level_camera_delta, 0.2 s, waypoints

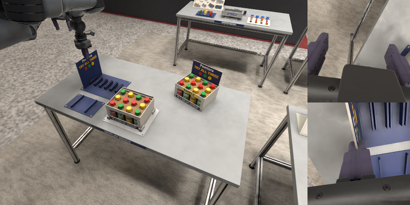R -443 625 1103, 2 100 -1, 90 -2 -43, 2. L -663 541 1373, 3 100 6, 98 -2 -19, 94. Base. Camera 826, 1 68 73, 100 -1 0

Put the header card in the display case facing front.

R500490500500500500498
